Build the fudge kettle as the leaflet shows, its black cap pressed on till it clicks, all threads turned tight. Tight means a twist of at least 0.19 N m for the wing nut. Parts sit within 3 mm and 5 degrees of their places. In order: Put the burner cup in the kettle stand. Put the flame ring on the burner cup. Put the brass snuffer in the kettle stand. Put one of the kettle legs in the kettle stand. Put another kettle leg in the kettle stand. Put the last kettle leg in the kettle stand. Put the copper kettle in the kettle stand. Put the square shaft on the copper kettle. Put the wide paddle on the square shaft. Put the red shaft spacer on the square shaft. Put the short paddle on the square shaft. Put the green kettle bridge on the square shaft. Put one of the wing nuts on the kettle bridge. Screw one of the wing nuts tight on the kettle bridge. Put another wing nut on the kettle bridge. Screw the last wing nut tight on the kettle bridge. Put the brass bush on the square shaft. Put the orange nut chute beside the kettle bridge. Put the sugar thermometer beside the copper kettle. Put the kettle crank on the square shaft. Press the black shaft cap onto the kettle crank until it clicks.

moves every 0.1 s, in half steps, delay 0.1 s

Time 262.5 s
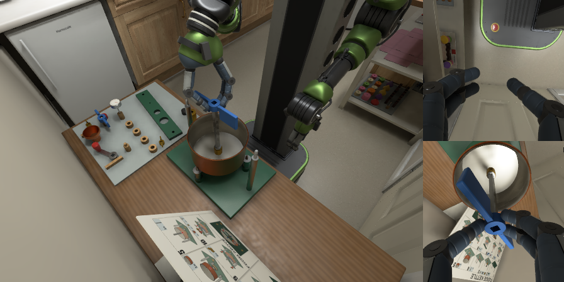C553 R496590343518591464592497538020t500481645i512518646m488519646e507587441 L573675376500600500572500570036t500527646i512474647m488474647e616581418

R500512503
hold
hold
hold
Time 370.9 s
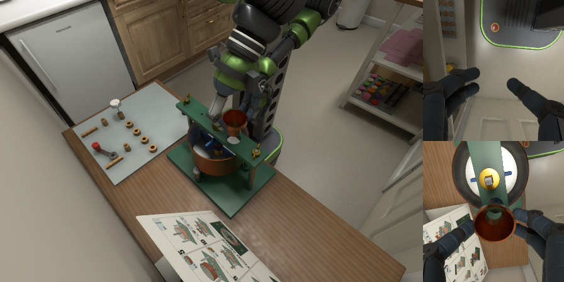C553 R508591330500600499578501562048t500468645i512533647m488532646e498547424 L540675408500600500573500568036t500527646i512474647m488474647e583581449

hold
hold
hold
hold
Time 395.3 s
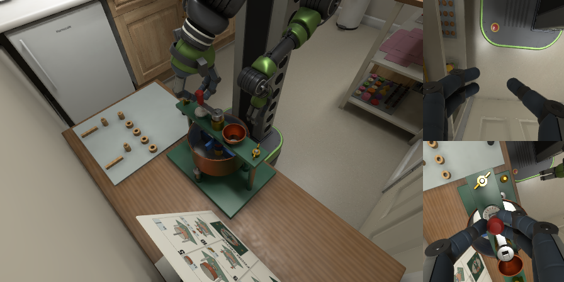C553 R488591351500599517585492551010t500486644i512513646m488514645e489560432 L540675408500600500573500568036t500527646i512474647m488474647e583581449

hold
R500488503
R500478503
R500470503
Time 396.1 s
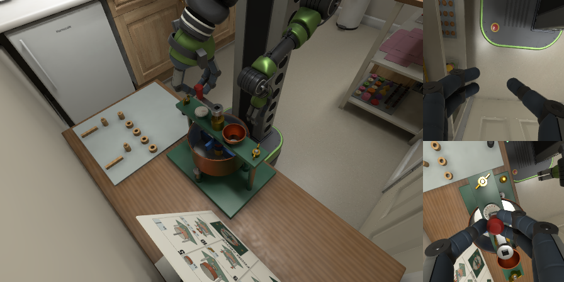C553 R488586351499599517586492551010t500486644i512513646m488514645e489559431 L540675408500600500573500568036t500527646i512474647m488474647e583581449

hold
hold
R503512503500500503500
R503524503500498506500
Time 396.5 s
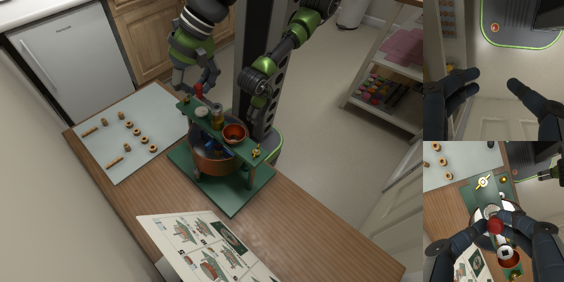C553 R488586351499599517586492551010t500486644i512513646m488514645e489559431 L540675408500600500573500568036t500527646i512474647m488474647e583581449

R501530504500498506500
R501526504498498504500
hold
hold
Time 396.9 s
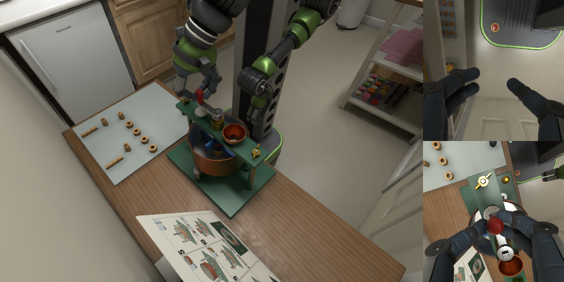C553 R488591351496599516585494552010t500486644i512513646m488514645e490560432 L540675408500600500573500568036t500527646i512474647m488474647e583581449

hold
hold
R500480503
R500466503
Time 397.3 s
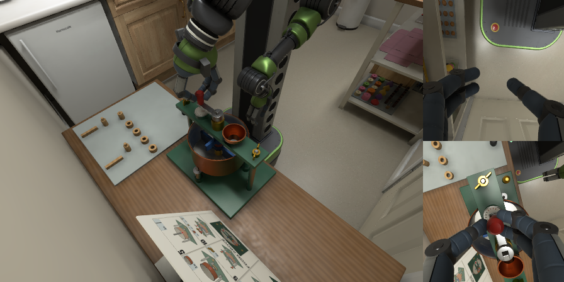C553 R488591351496599516585495552010t500486644i512513646m488514645e490560433 L540675408500600500573500568036t500527646i512474647m488474647e583581449

R500466503
R498478504
hold
hold
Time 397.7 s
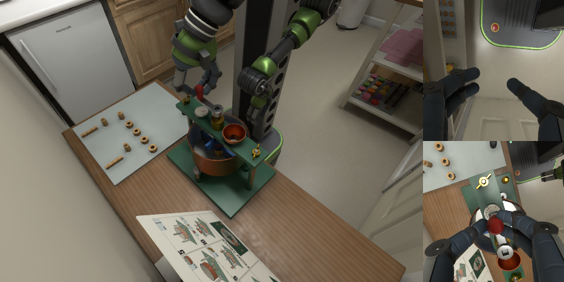C553 R488587351496599516585495552010t500486644i512513646m488514645e490559432 L540675408500600500573500568036t500527646i512474647m488474647e583581449

hold
R498508504500500503500
R498520504
R501524504
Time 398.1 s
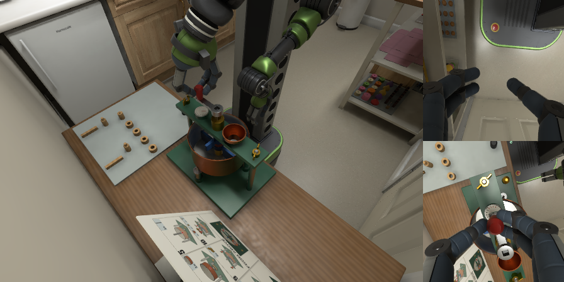C553 R488588351495599516585495552010t500486644i512513646m488514645e490559432 L540675408500600500573500568036t500527646i512474647m488474647e583581449

R501522504
Rt500521490m500481492
hold
hold
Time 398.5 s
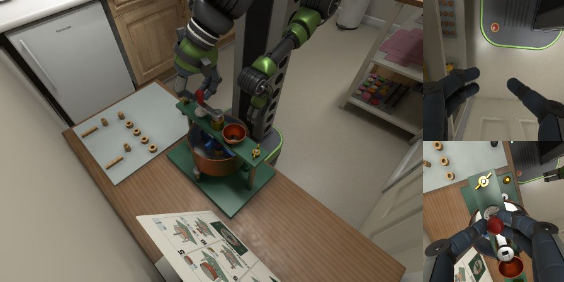C553 R488591351495599516585496552010t500486644i512513646m488514645e490560433 L540675408500600500573500568036t500527646i512474647m488474647e583581449

R498500504
hold
hold
Rt500511496i500489496m500490497
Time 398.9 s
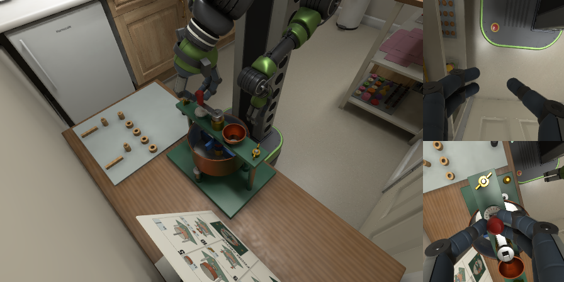C553 R488591351495599516585496552010t500486644i512513646m488514645e490560433 L540675408500600500573500568036t500527646i512474647m488474647e583581449

Rt500499500i500499500m500499500
Rt500498500i500501500m500501500
Rt500498500i500503500m500503500
Rt500498500i500504500m500504500
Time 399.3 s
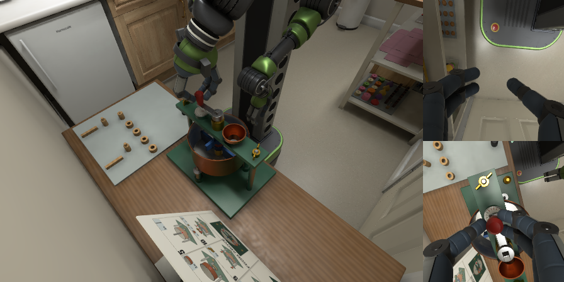C553 R488591351495599516585496552015t500483645i512514647m488515646e490561433 L540675408500600500573500568036t500527646i512474647m488474647e583581449

Rt500495500i500508500m500506500
Rt500494500m500507500
Rm500504501
Rt500497501
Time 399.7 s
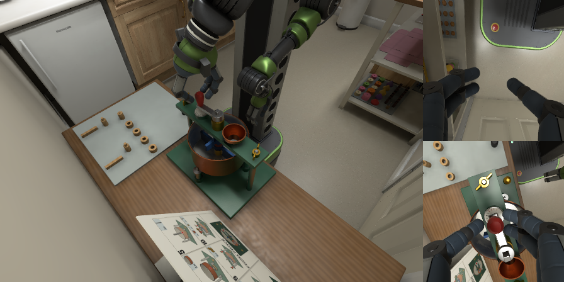C553 R488591351495599516585496552027t500478645i512521647m488522646e490560433 L540675408500600500573500568036t500527646i512474647m488474647e583581449

hold
R498488507498500501500
R493468519497500500500
R483472541496500498500
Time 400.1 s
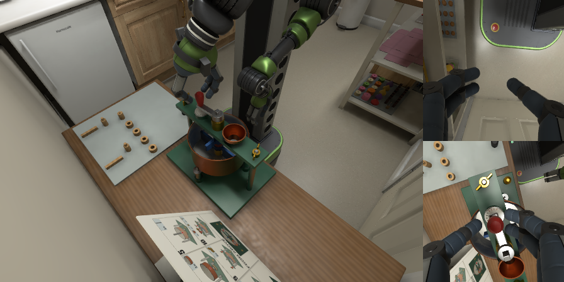C553 R487591351495599516585496552030t500476646i512523647m488523647e490561433 L540675408500600500573500568036t500527646i512474647m488474647e583581449

R470502572493498498500
R460540594492496497500
R454564605492496497500
R454576602492496497500
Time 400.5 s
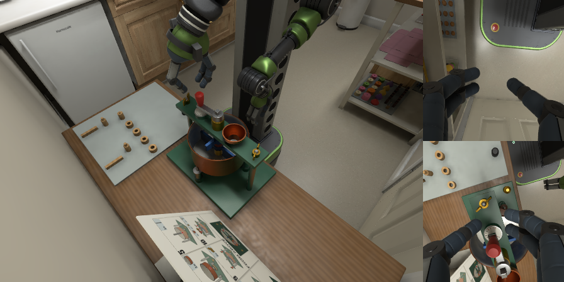C553 R483592363496599511584497553030t500476646i512523647m488523647e487569441 L540675408500600500573500568036t500527646i512474647m488474647e583581449

R457584596492498497500
R460590591492498497500
R462594587493498498500
R463598583493498498500
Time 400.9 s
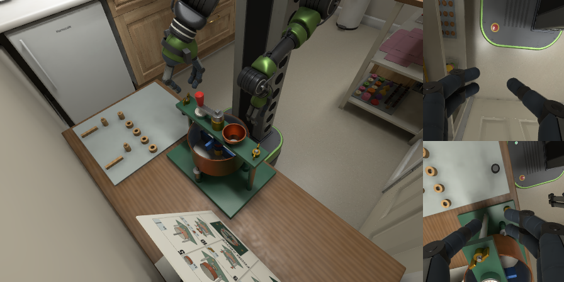C553 R475607379498600506584498555030t500476646i512523647m488523647e482582461 L540675408500600500573500568036t500527646i512474647m488474647e583581449

R466602580493500498500
R467608574493500498500
R472612568493500498500
R478610551
